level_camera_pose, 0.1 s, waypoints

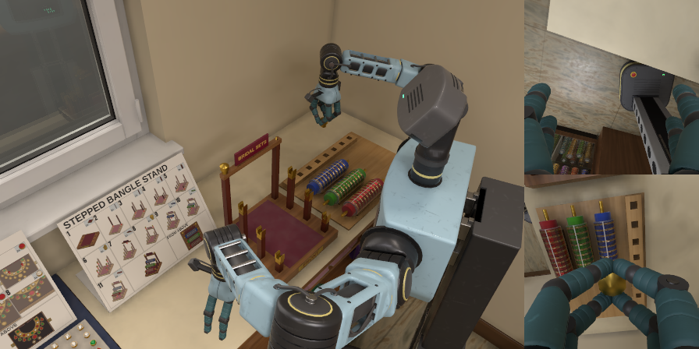R 204 870 1251, 0 100 0, -63 0 77, 0, tips 19 -5 130, 19 8 130, -19 7 130, -19 -6 130. L -75 918 580, 0 100 0, 43 0 90, 112, tips 19 66 131, 19 -66 131, -19 -66 131, -19 66 131. Base. Camera 1174, 0 66 75, 100 0 0
R551717563500600500437500577000t500500500i500500500m500500500r500500500 L481730395500600500543500590112t500500500i500500500m500500500r500500500 B500500500

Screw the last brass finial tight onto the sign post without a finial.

R542709555500600500418500557000t500506497i500489495m500488495r500512494
